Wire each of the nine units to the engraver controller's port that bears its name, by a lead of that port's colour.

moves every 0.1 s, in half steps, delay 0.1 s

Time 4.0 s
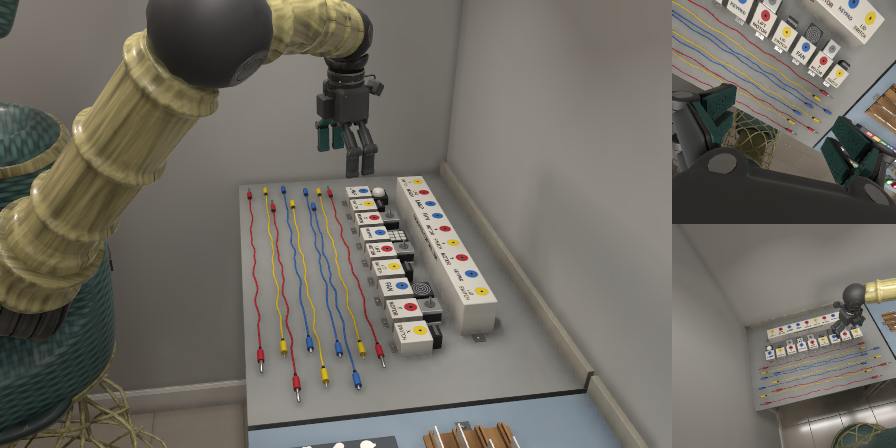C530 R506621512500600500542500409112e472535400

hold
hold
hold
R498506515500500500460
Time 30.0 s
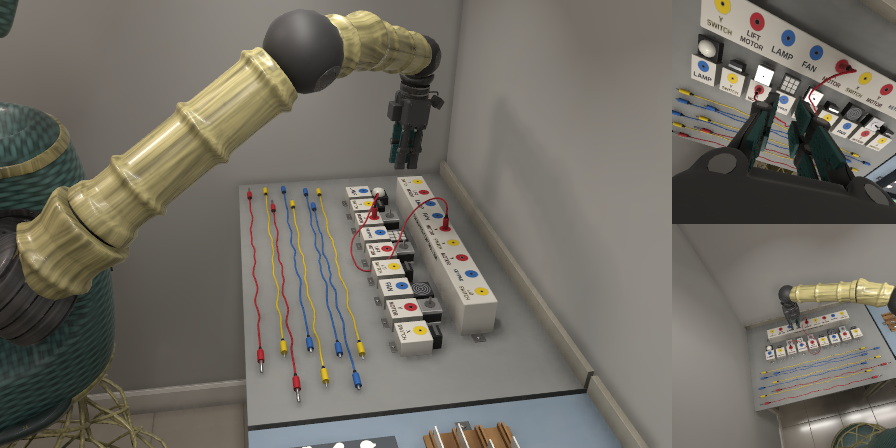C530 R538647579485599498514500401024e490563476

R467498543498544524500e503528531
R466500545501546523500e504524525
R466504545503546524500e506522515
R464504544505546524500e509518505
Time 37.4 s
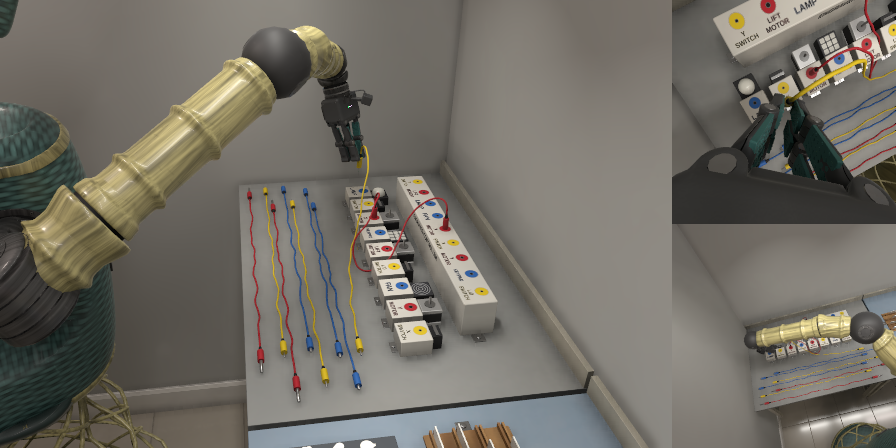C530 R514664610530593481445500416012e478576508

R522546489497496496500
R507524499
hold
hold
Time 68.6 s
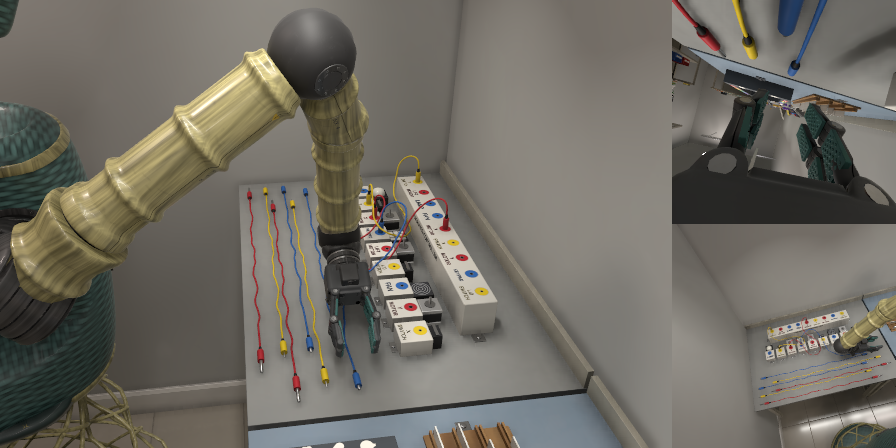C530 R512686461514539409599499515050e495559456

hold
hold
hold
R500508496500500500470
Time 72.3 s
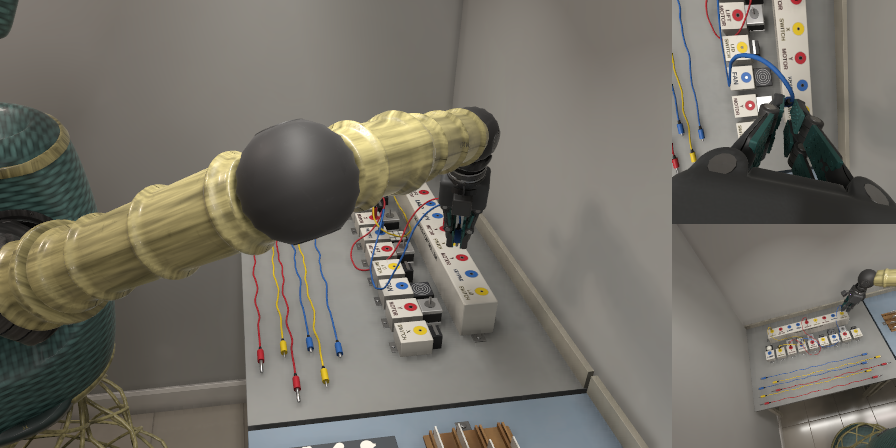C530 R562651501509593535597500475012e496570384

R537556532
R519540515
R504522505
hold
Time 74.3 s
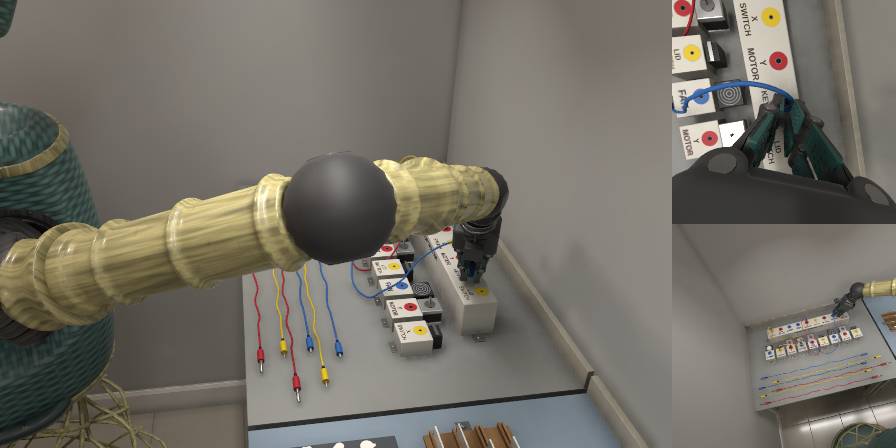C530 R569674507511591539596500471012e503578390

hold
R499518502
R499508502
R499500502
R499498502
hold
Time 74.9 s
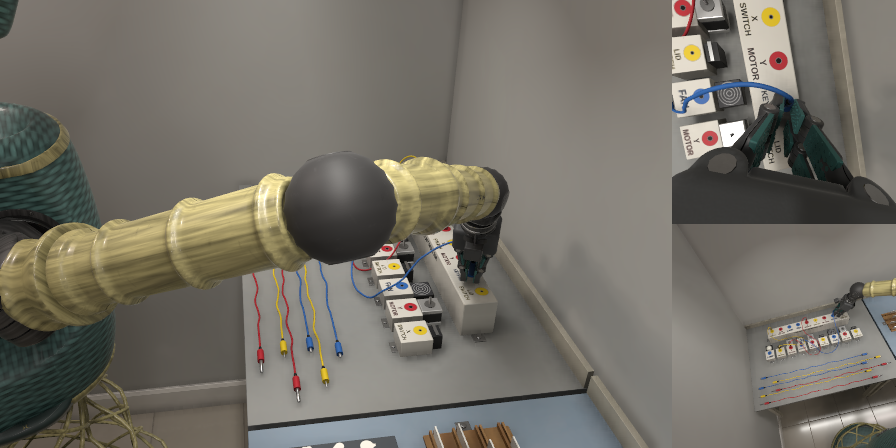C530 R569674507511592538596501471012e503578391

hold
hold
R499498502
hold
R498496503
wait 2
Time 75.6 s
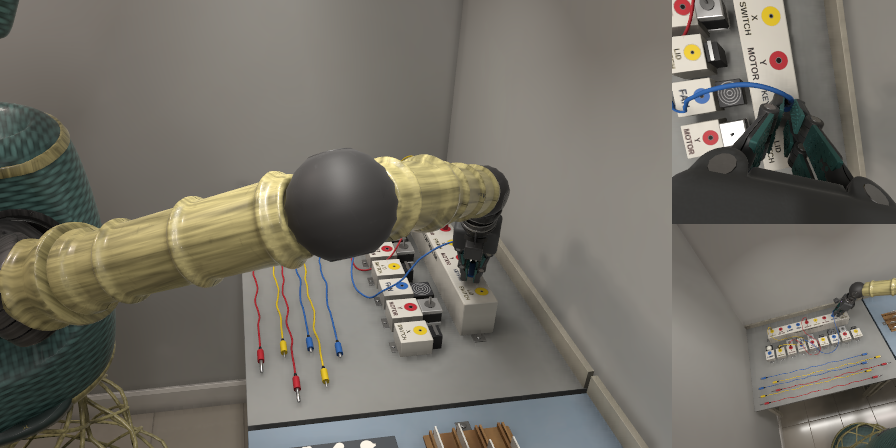C530 R569674507510592537596501471012e503577391

R497498501500500500512
hold
R499498502
hold
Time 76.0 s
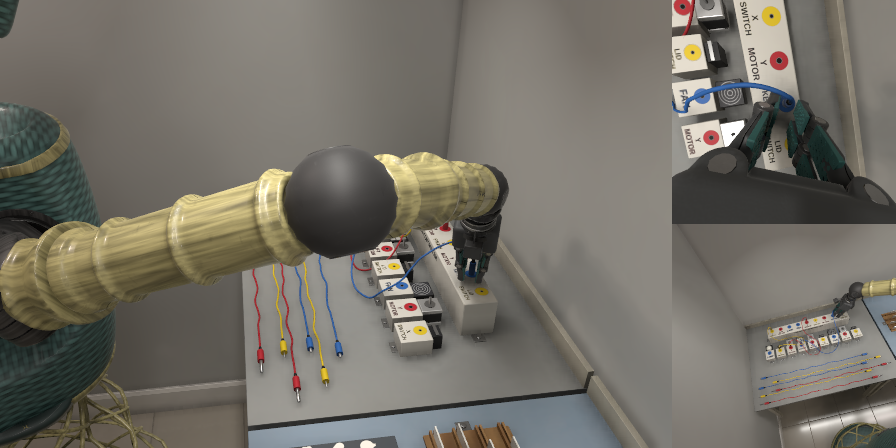C530 R569674507511592537596501471024e503577392

R500492500
R498476499
R492448498e487486486
R484418496e478474478
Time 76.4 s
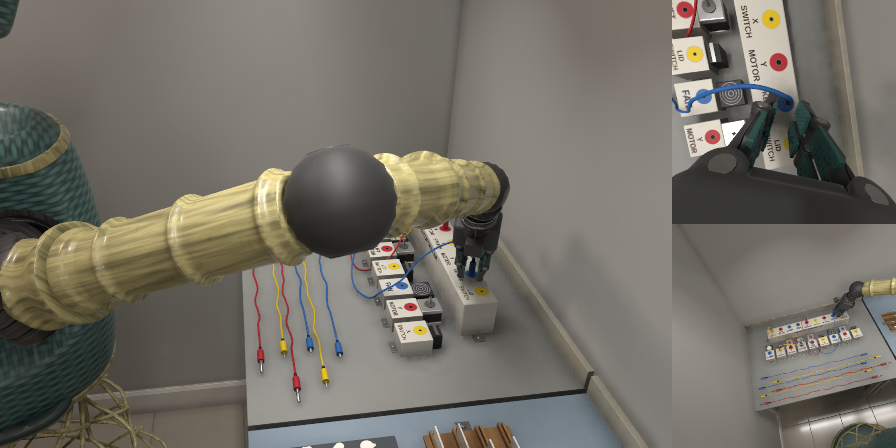C530 R569668507510592537596501471024e501575390

R474408490487496502500e475456495
R461416483470488509500e477442529
R454434484456484512500e480436557
R450454483450484511500e484440574
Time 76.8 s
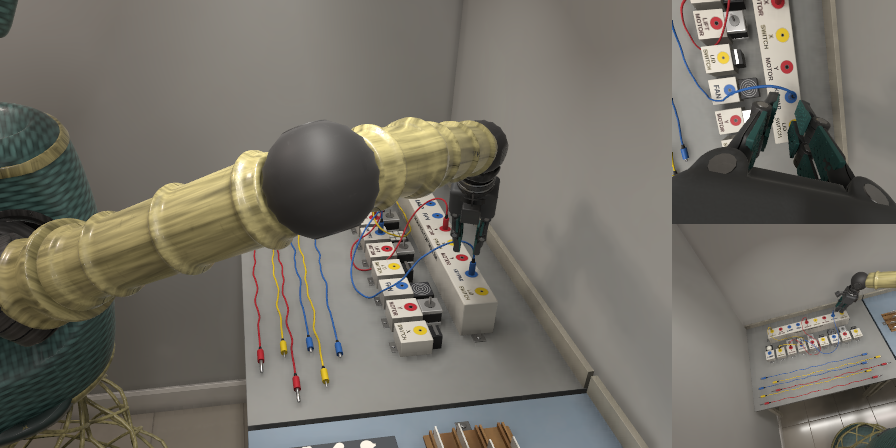C530 R563652504505597525597500477024e496564394

R447470480449484510500
R442482477447486509500
R435492477448486508500
R428500478446484507500e481458576
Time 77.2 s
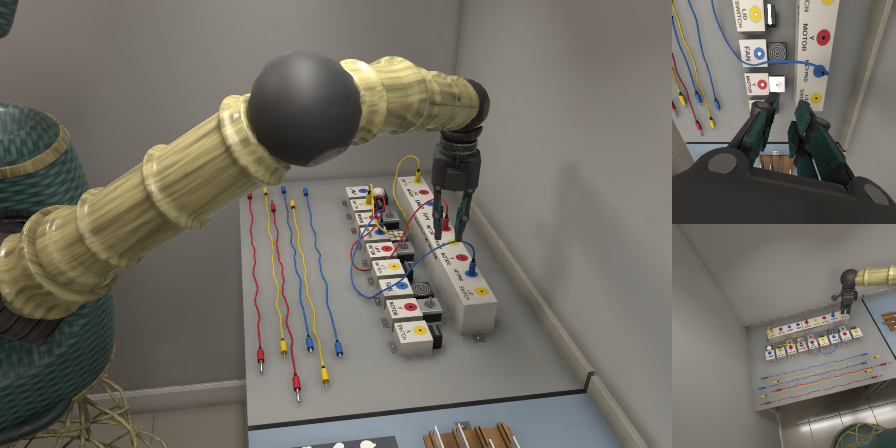C530 R551646499499599488599500487024e492552410

R423508473447484505500
R420518471448484503500
R417526472446484502526e479470587
R415534471447484500500e484480594
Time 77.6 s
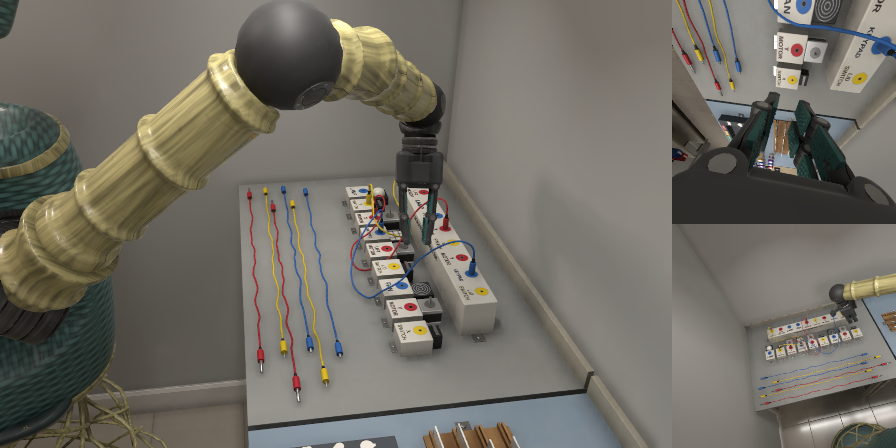C530 R532650492501585447600499501027e487545426

R416546474447486500500e487488602
R419556473446486498500e490500616
R420570476447488496500e498518627
R425584479450492495500e505540635
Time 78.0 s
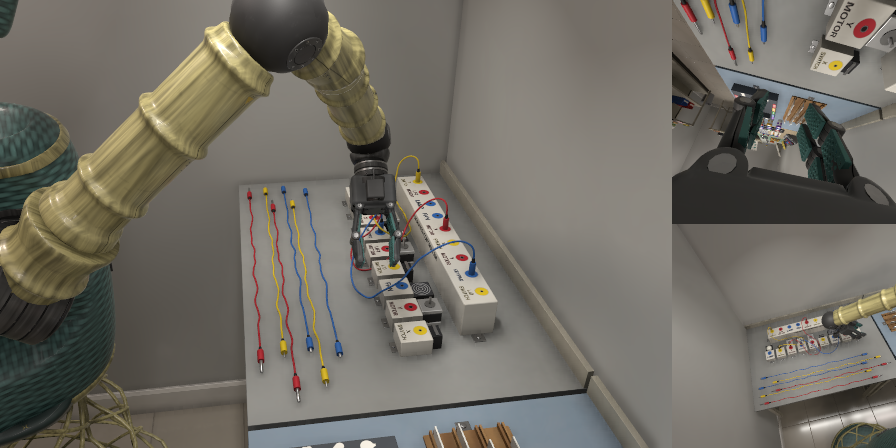C530 R514661486510559420599499511050e485544449

R437594481458496497500e515560625
R454600484473500499500e523570598
R472586489487500499500e527560563
R485560494e520544534
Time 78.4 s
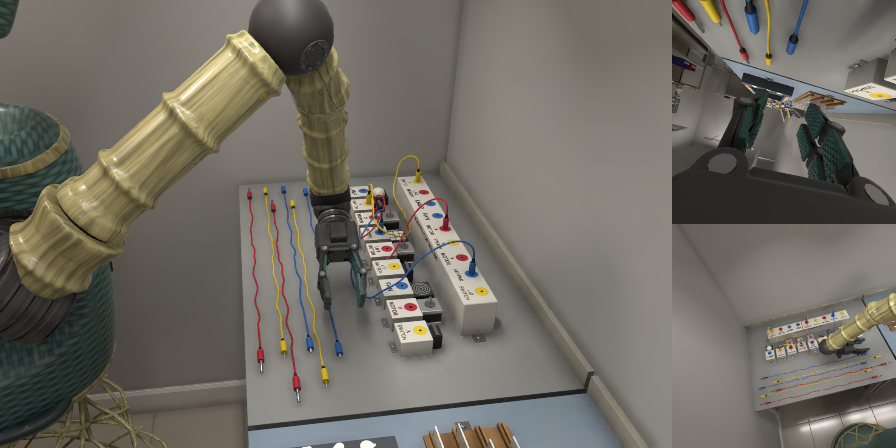C530 R505680482512540409599500513050e489558471

R494532499e511524513
hold
hold
R500500500
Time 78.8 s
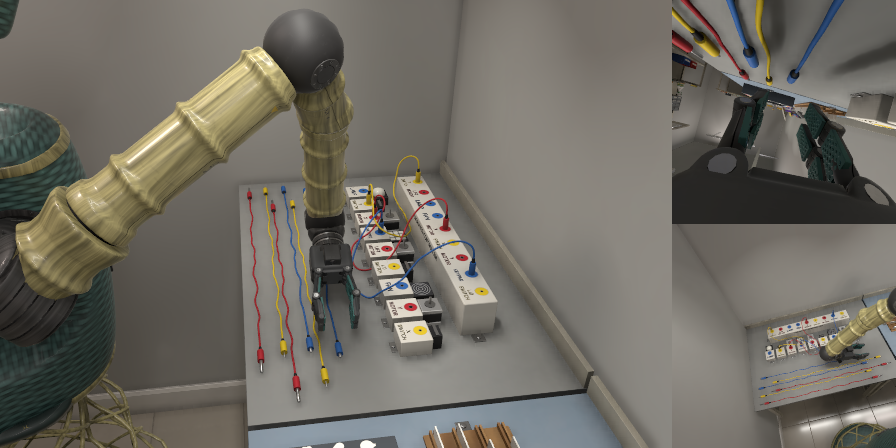C530 R503686482512539409599500513050e490561473

hold
hold
hold
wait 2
R499508493500500500470
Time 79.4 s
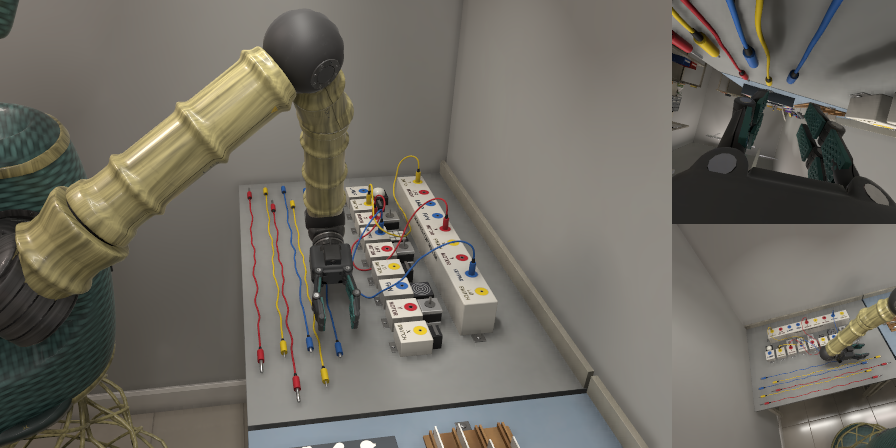C530 R503686482512539409599500513050e490561473

R500518488
R500530488
R499536493e515526510
R499530497e514524508
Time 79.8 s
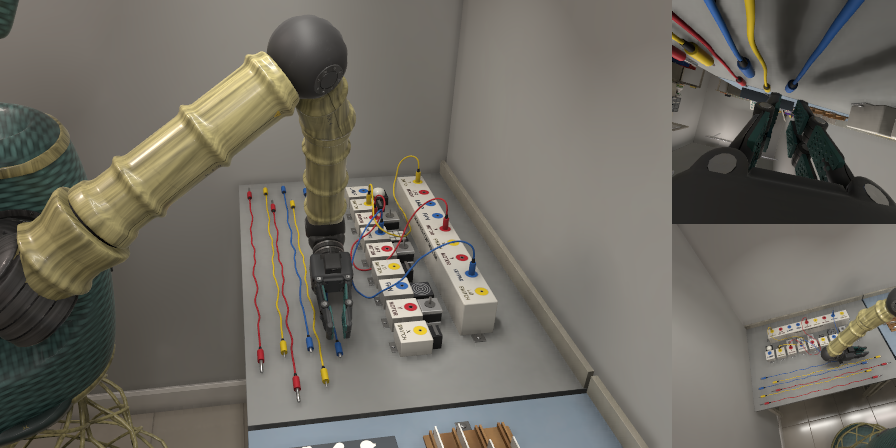C530 R503692480512539409599500513020e492565474

R500518500e506512506
R498512499e504510505
R497508501500500500480e503508502
R500506500e502506501
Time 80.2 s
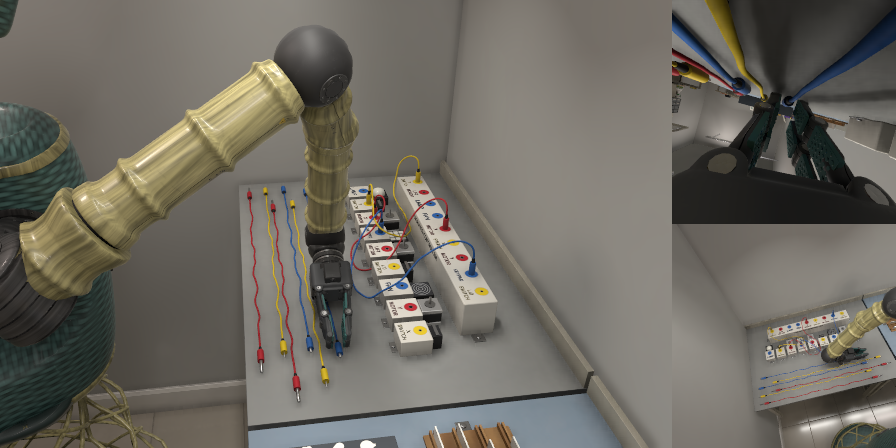C530 R503695480512539409599500513017e493567475

Re500500500
hold
R500502500
R499490502
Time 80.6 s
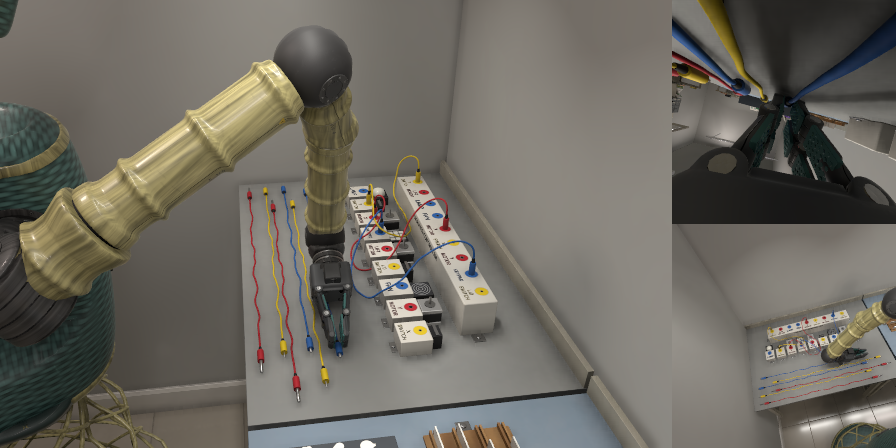C530 R503695480512539409599500513012e493567476

R501472503503500499500e493478484
R504444505509500500500e486452456
R510424506520500502500e478432428
R514420508532504504500e479424394
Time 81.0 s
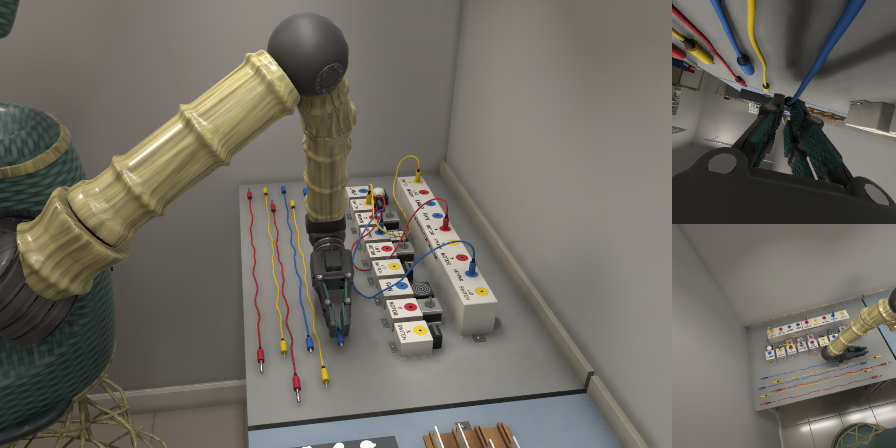C530 R505682481512549413599499513012e490557466

R517426510541508504500e485432370
R521436512545514505500e488450365
R522444514546518503500e491466372
R522450519543522501500e493480381
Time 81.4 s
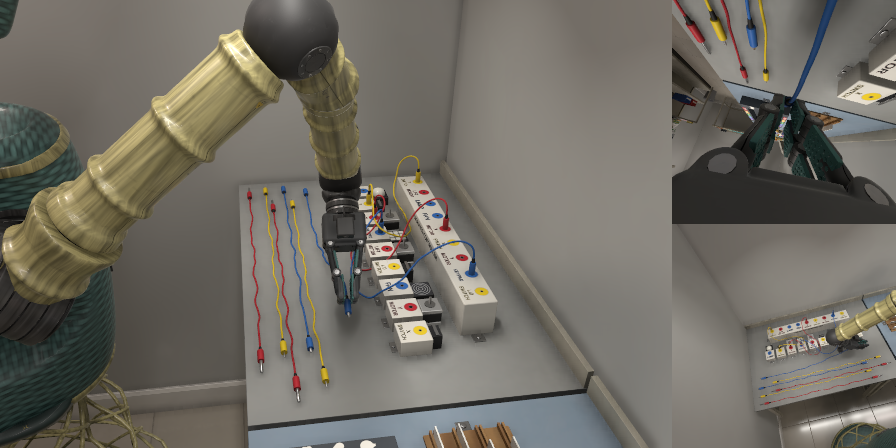C530 R509668484502575434600499502012e487546438

R523456520542524498500e495490390
R522462522543524497500e494498396
R521466523543524497500
R522470526542524494500
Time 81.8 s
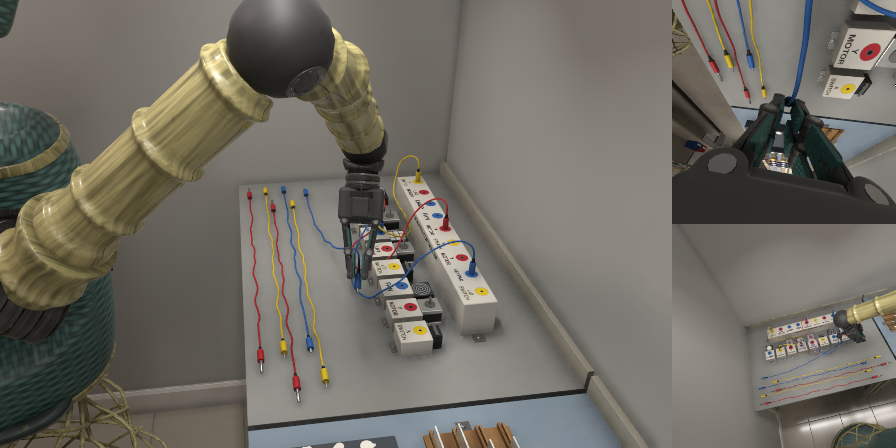C530 R514661488494591458599500486012e486545416

R523476529542524491500
R525482530543524489500
R524486531542524487500e493516425
R524494531541524484500
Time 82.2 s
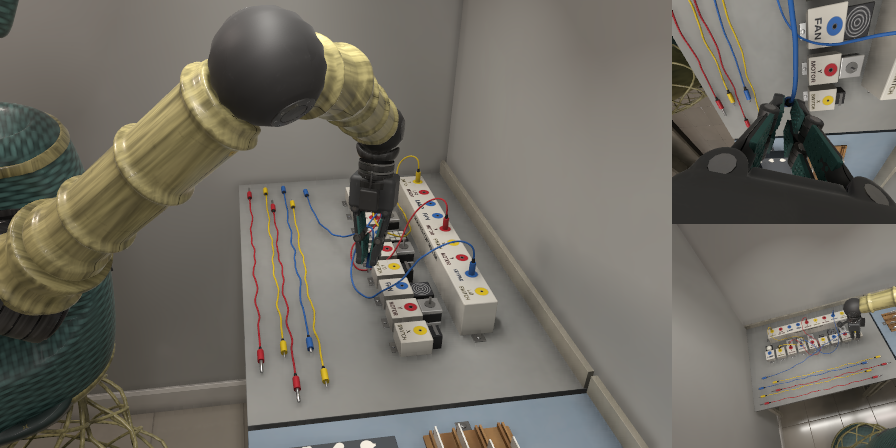C530 R519656495497599489595499468012e484547399

R521500532541524484500
R521506532540524481500
R523512533537526479500
R527520538535528478500e490490497
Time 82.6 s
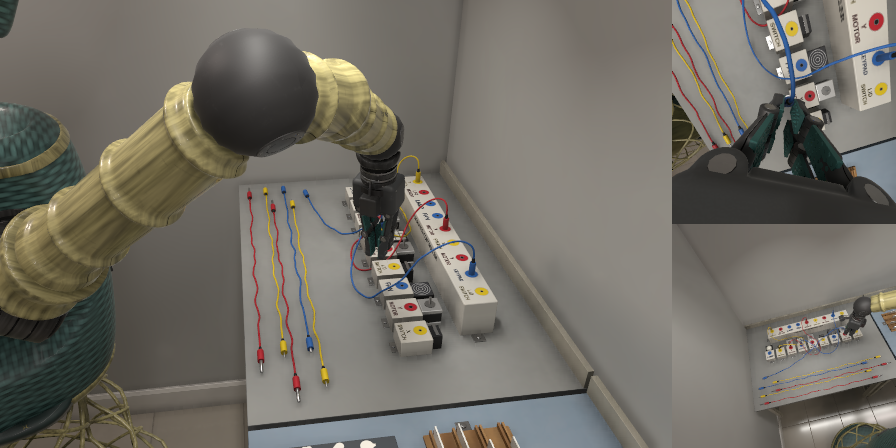C530 R524657502511598518587499451012e482548390

R530532542530530480500e492480530
R530550542519526486500e503478564
R530562537509520491500e514486581
R526556524
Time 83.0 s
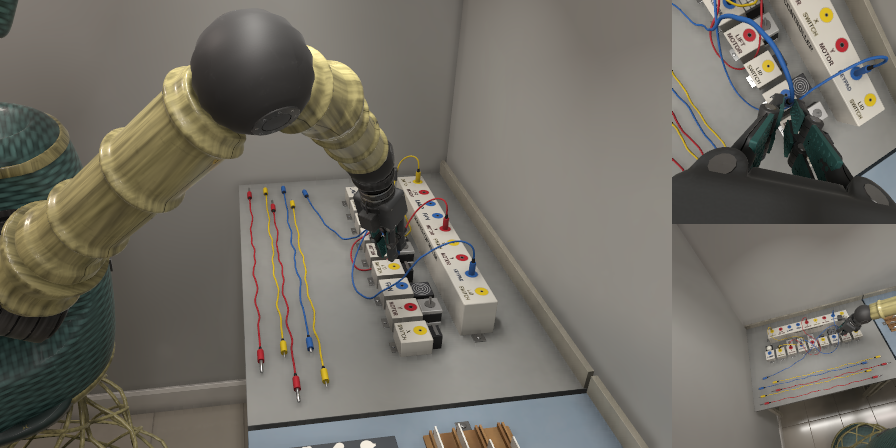C530 R531666511525592530576500435012e483545401

R516540509501504498500
R504520500
hold
hold
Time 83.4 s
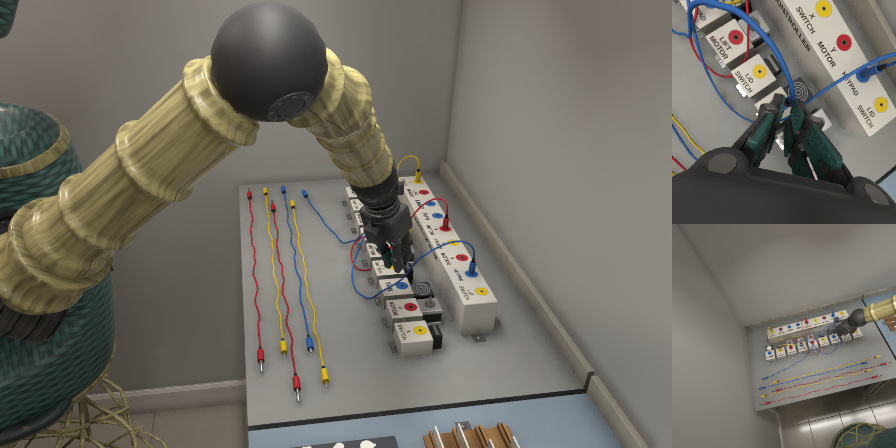C530 R533672512526592530575500434012e485545406

hold
hold
hold
hold
hold
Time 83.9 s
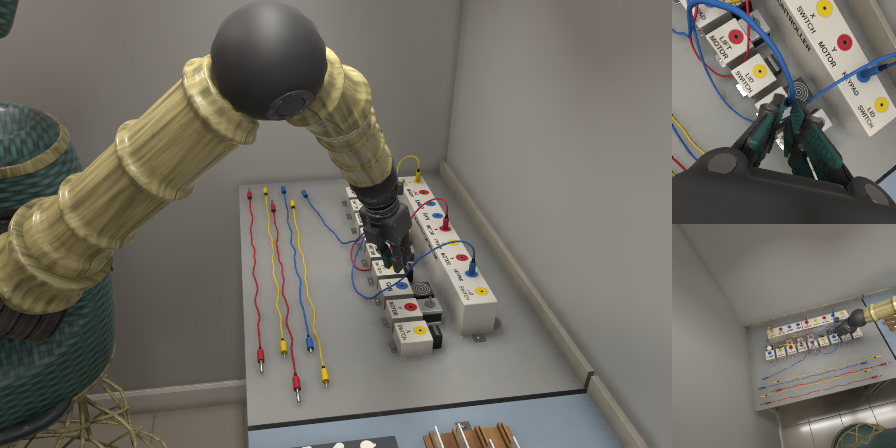C530 R533672512526592530575500434012e485545406

hold
R500510500
R500522500
R500532500
R500538500502500501500
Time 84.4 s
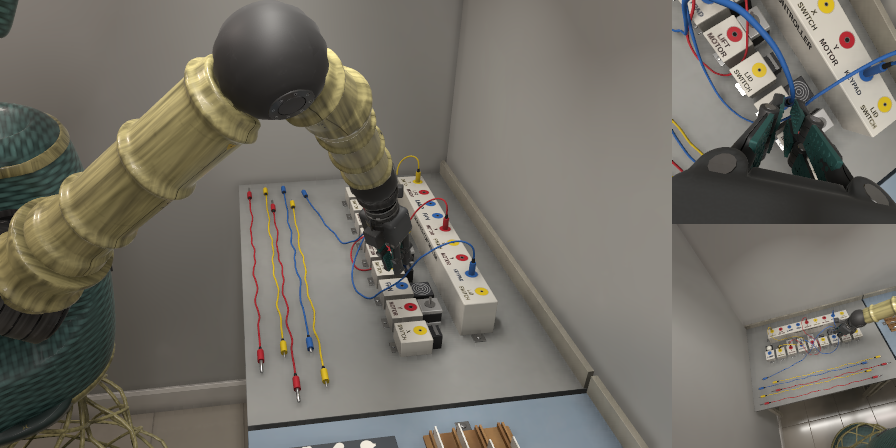C530 R533675512526592529575500434012e486546409

R500534500e517516511
R500528500e513512510
R498520499e507506513
R497516501e505502512
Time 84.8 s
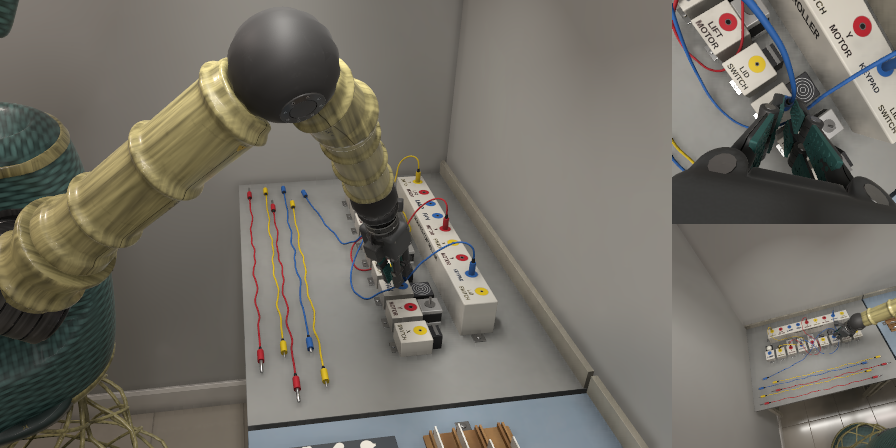C530 R533682511526592530575501434012e488548412

R499514502e505504512
R500520500e506504515
R498524499499500502500e507506516
R500526500e508508518
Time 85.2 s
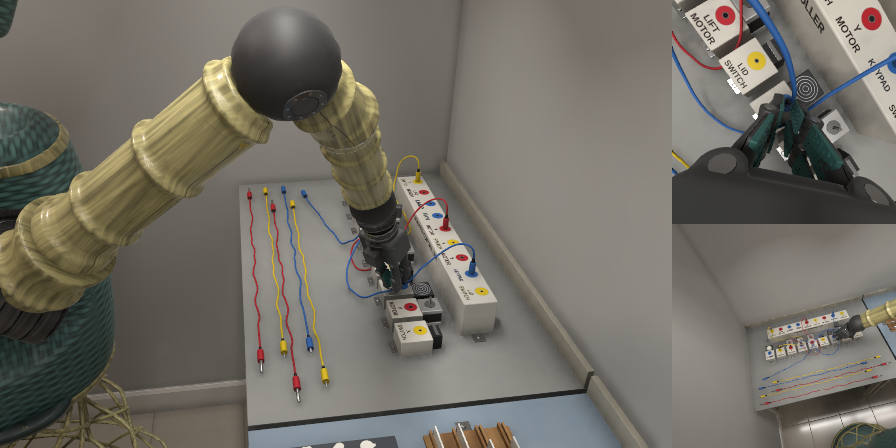C530 R533685512527591532575501434012e489548414

R500526500e510510515
Re508510507
hold
R499516497
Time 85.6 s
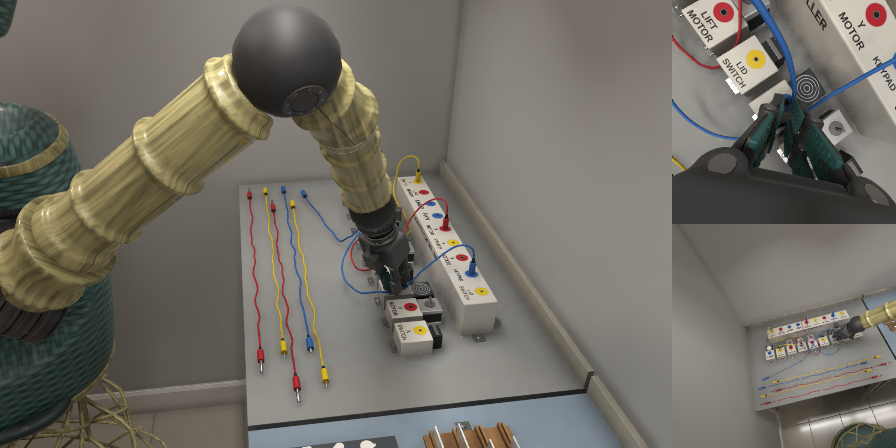C530 R533686512527591531575501434012e489548415

R499508497
R498498499
R498496499
hold
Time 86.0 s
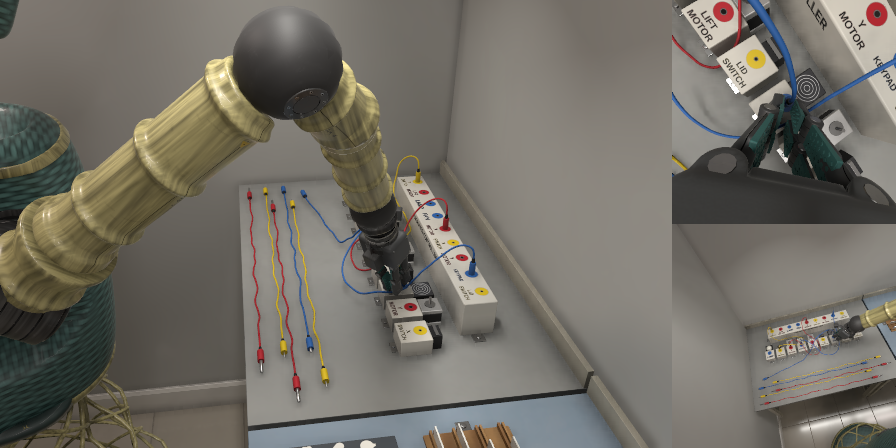C530 R533686512525592530575501434012e489548414

hold
hold
R498496499500500500512
hold
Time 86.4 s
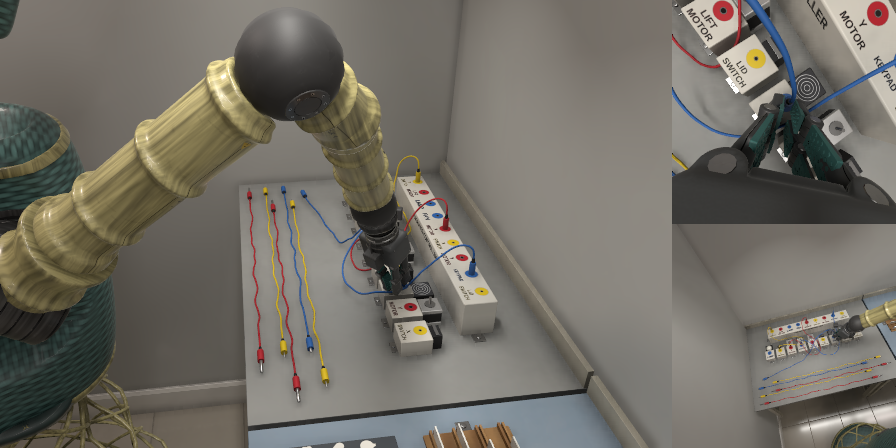C530 R533686512525592530575501434015e489548414

hold
R500498500
R502492501
R499478502
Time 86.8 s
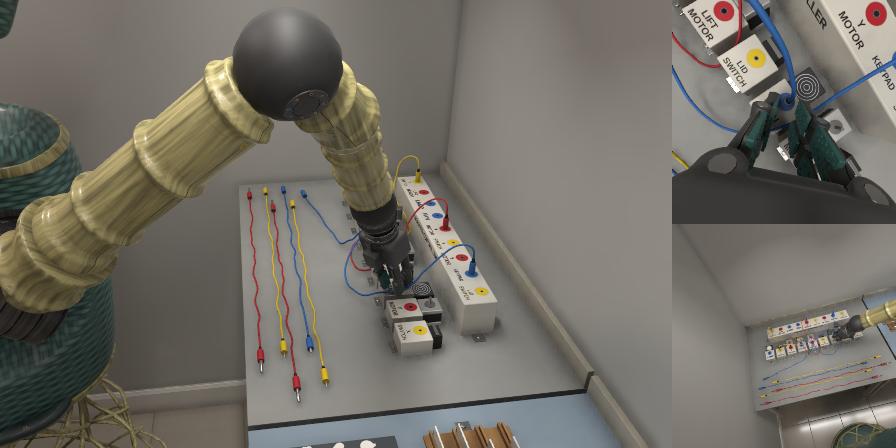C530 R533685512525592530575501434024e489548413

R495450509e486488476
R490420522500502500500e478480474
R482414536495514504500e473470503
R475426553489530512500e474464552
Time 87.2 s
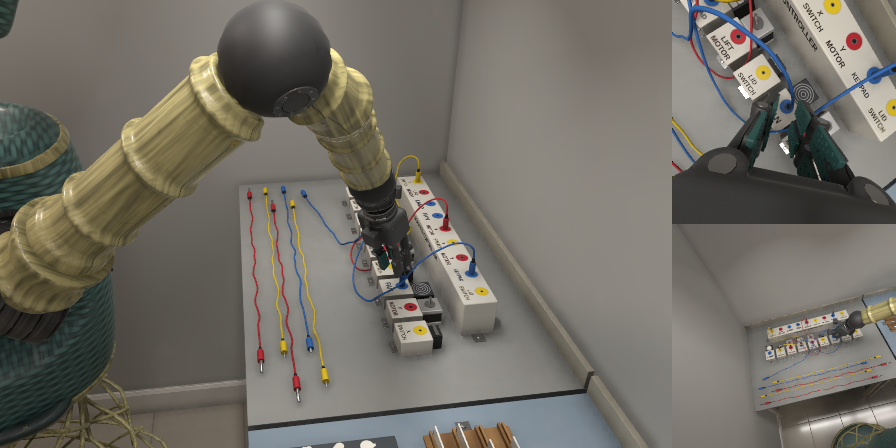C530 R531670516526592528572501431024e484543410

R473444561484540516500e480468581
R474460559484544521500
R477472554486546522500
R477476554489546524500
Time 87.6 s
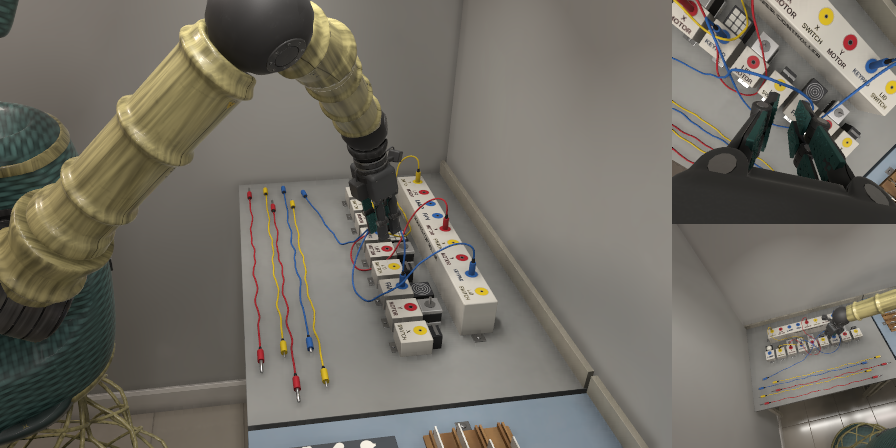C530 R525660528518598510546501411024e481538428

R477478558491546525500
R475480562492544527500e512516564
R476482564494544527500e516524557
R477486565496544528500
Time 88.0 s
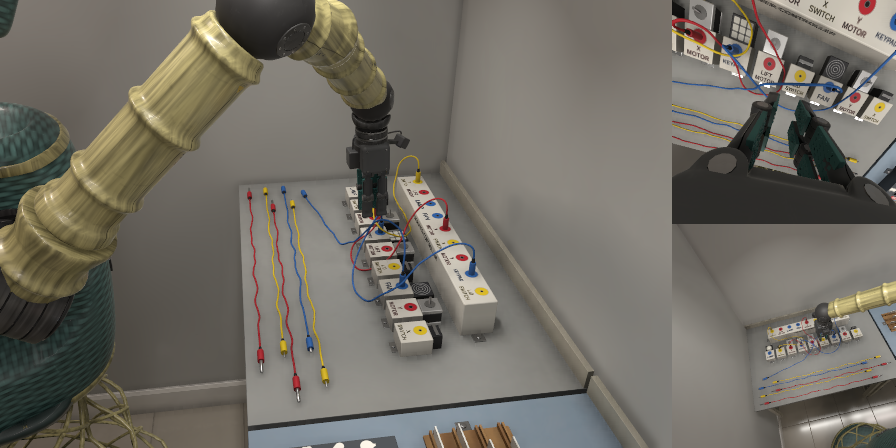C530 R520656541500600500513500401024e482541442

R476488567499544527500
R475490571503544527500
R474492572505546528500e520528534
R474496572506546526500e522530531
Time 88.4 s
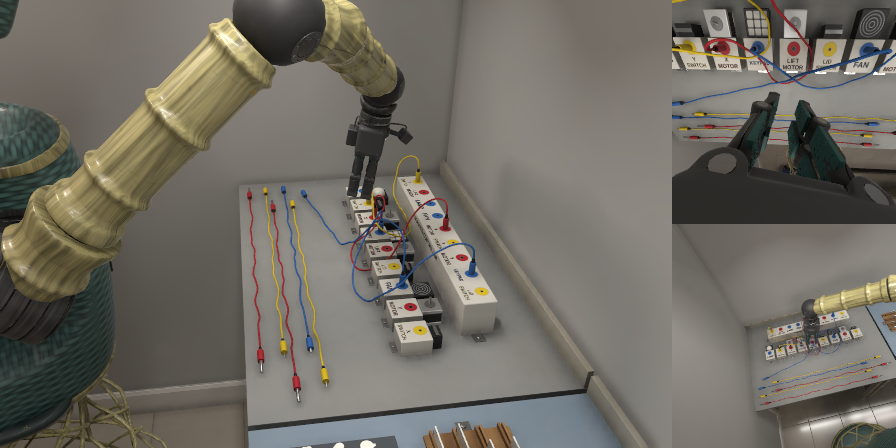C530 R513653558477597506474500403024e485546453

R474498575509544525500
R472500576513544526500
R472502576514546524500
R472504576517546523500e517524507
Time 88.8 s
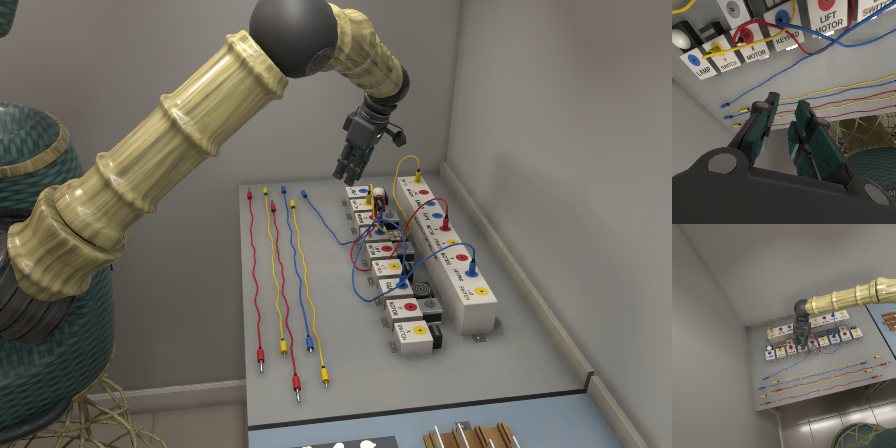C530 R507653575464590523444499417024e488551459

R472506576519546520500e518524501
R472510576522546519500
R471512573523546517526
R469516572523546515500
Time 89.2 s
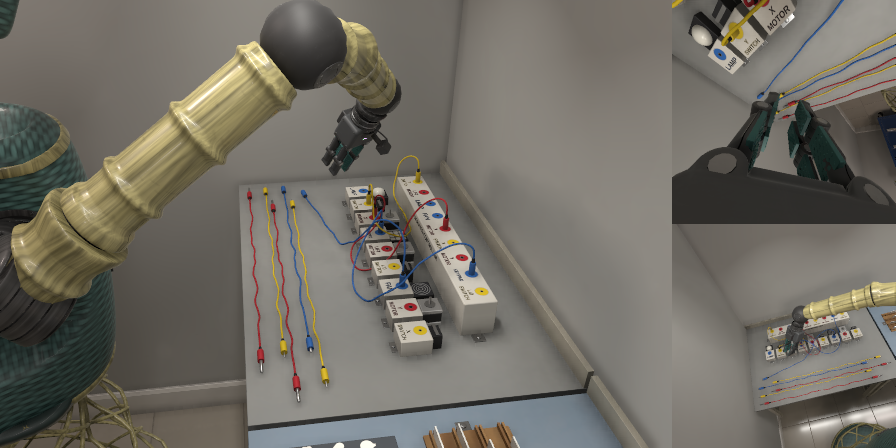C530 R500655592464580548419499441029e491556460

R466520573526546515500
R467522571527544513500
R468528569529544509500
R464534574533542507500
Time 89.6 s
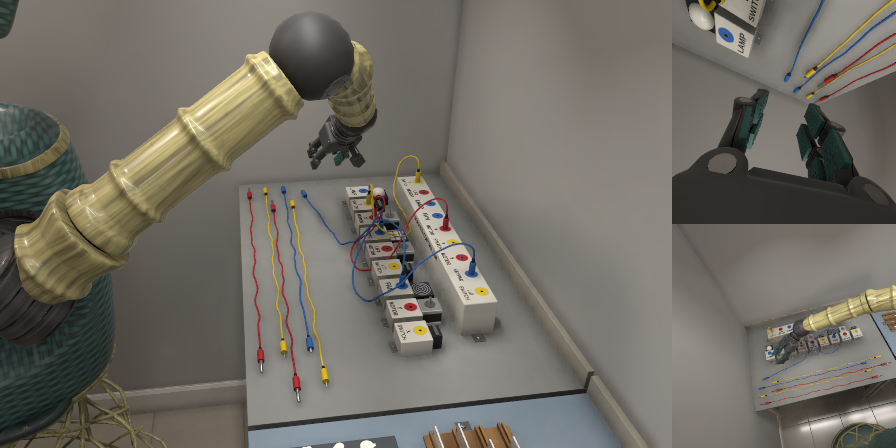C530 R494660606475567570406499467050e495561462

R462542573533534507500
R466548566531522506500
R469554560530516503500
R471566557527510501500e558660514
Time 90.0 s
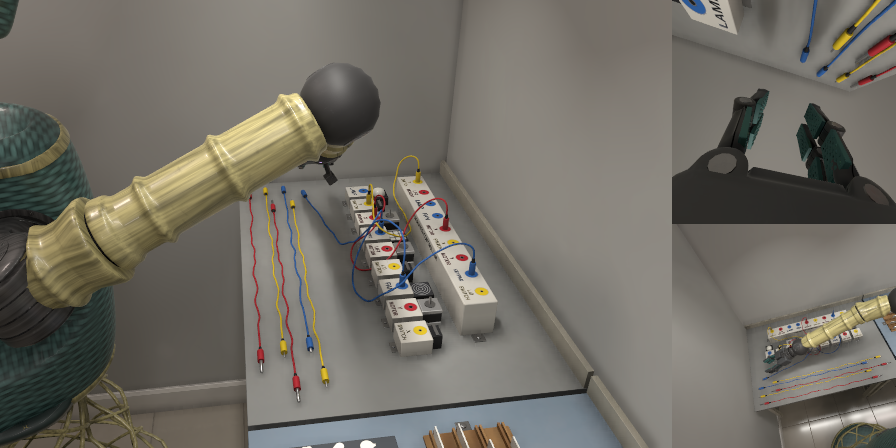C530 R486670621487549586401499485050e507585466

R473578549521504500500
R482572533513500501500
R492554514
R496528503
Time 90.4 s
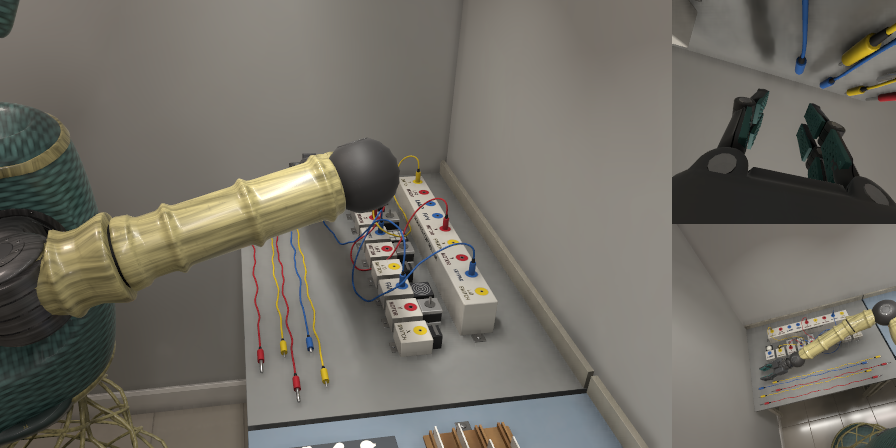C530 R482684629487540591401499486050e513611469

hold
hold
hold
R501506498500494500470
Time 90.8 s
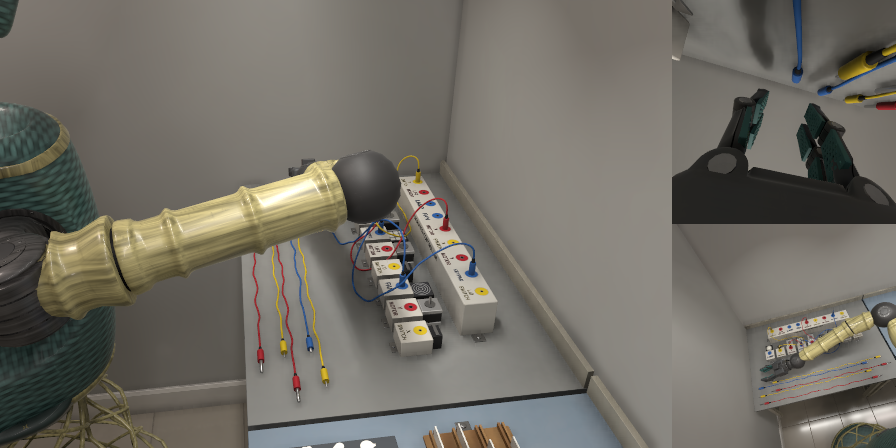C530 R482685629487540591401500486050e513613469

R501516498501486498500
R501528498501480498500
R499536497502478501500
R499532497502486501500
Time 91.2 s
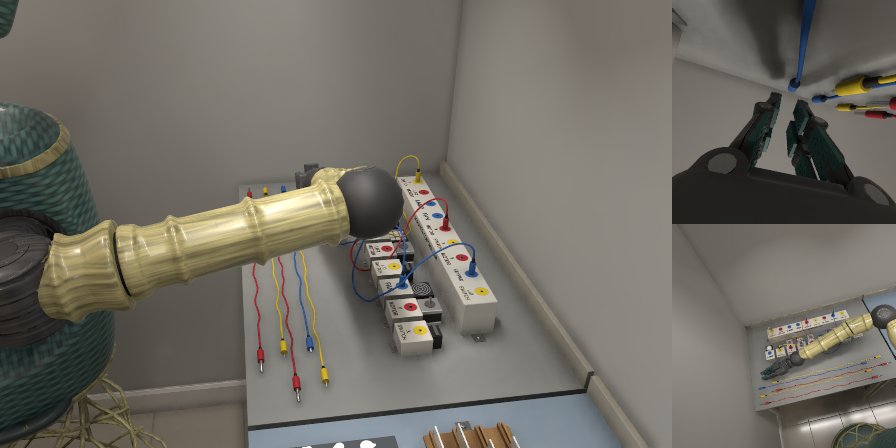C530 R482691628476539589404500474020e515623467

R498524499500494500500
R498514499
R498510499500500500480
R500506500
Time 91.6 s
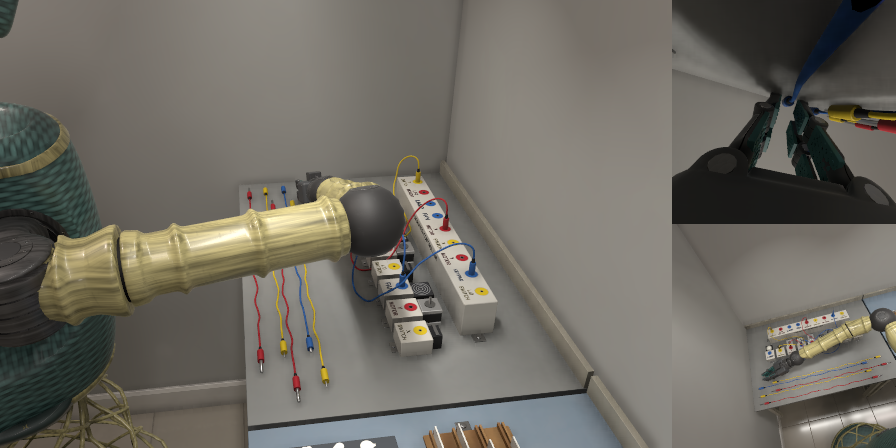C530 R482694628474539588404501471012e515627467

hold
hold
hold
R500492500
R501474498500496500500
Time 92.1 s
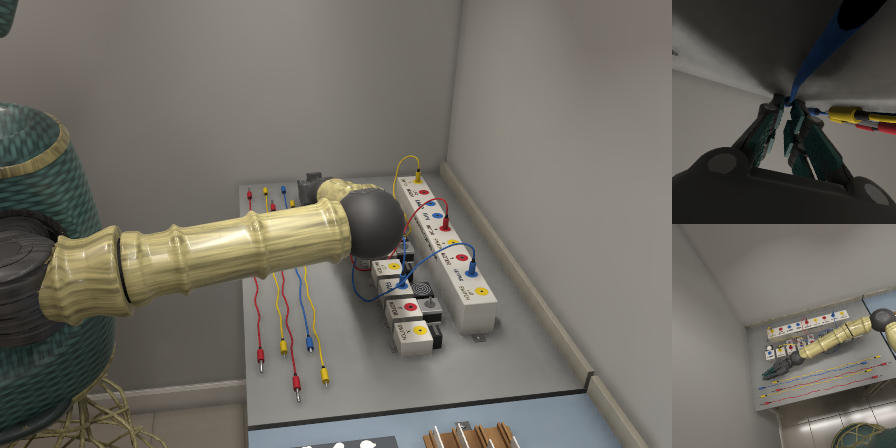C530 R483693628473539588404500471012e515627467

R508448493500482500500
R521428487498470499500
R538412477493462496500e499448486
R549406470488462493500
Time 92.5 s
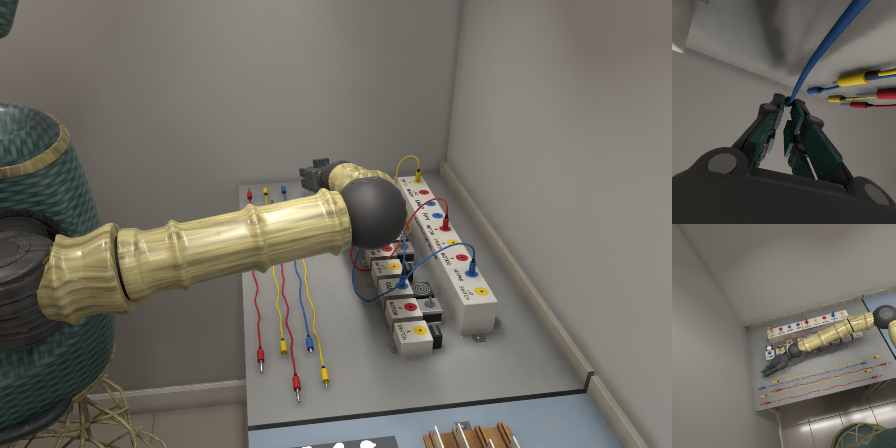C530 R487680625458541581412501453012e515619464

R553412466476476489500e484400500
R552422465465490481500e470372509
R552432465460498473500e454354520
R554440464456500471500e440352530
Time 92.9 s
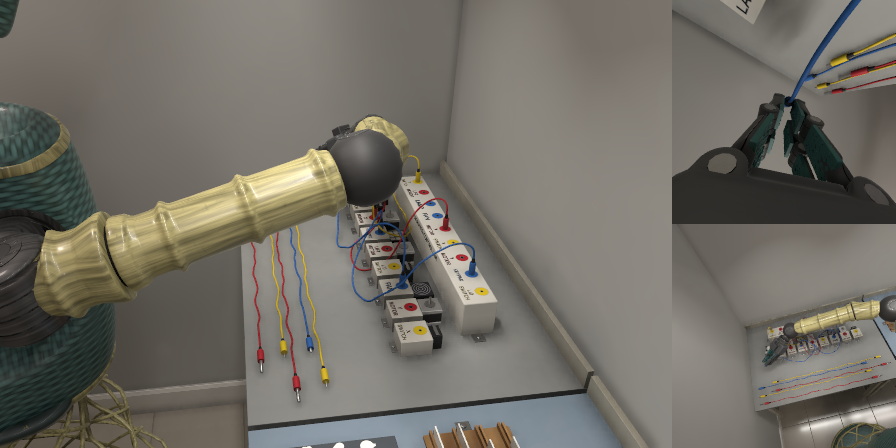C530 R499661617458566562417500444012e510594465

R559446460455500470500e432366540
R565450458455500470500
R566456455457502469500
R568462451456502469500
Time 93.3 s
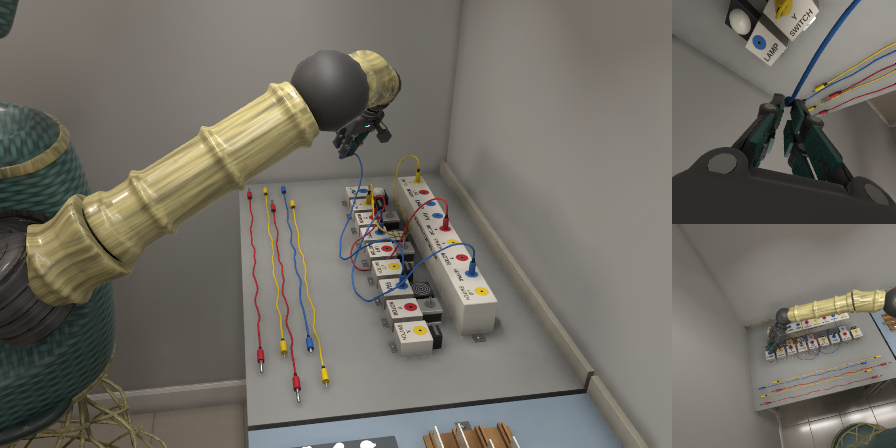C530 R513652607475589538417500444012e496570473

R571470450455500470500e440446554
R573476451455500470500e446464557
R574486450455500470500e451478560
R572492449455500470500
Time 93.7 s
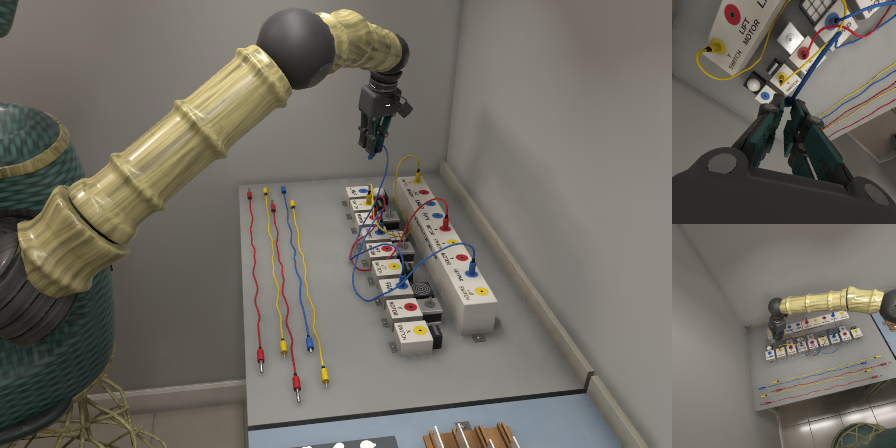C530 R527648597493599510417500444012e485561484

R569498449456502471500e461500563
R570506452457502469500e472516558
R578518447457500469500e483528555
R585530442460500473500
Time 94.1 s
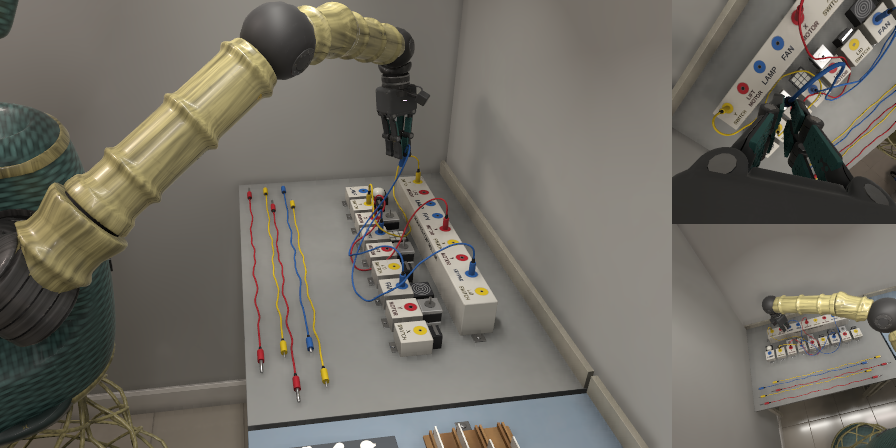C530 R543649586514597480417500445012e479564496

R579542448473500483500
R572554457487500490500
R552550472
R528538486
